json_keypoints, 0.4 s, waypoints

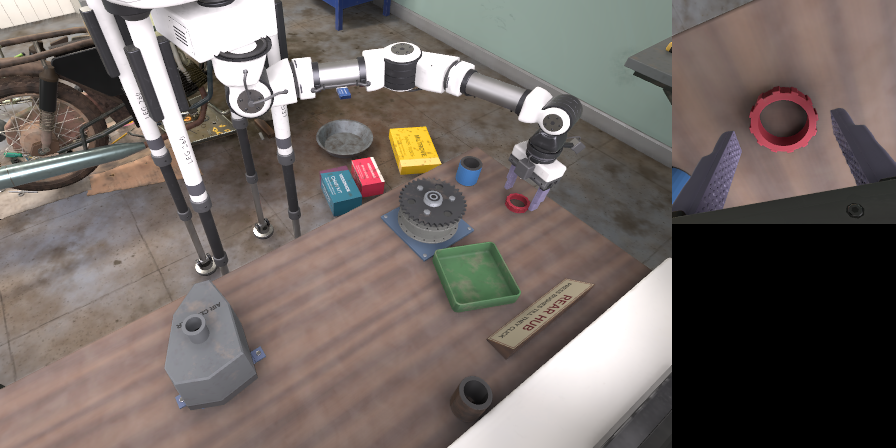R 795 377 39, 1 0 -100, 97 -26 1, 72. Base. Camera 1015 -418 740, -49 43 -76, 67 75 0
{"arm": {"points": [794.6, 376.7, 159.0, 751.1, 388.5, 38.8, 839.6, 364.7, 39.3]}, "base": [0.0, 0.0, 0.000]}

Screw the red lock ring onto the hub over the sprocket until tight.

{"arm": {"points": [795.4, 377.4, 139.2, 751.4, 390.0, 19.2, 839.5, 365.0, 19.2]}}
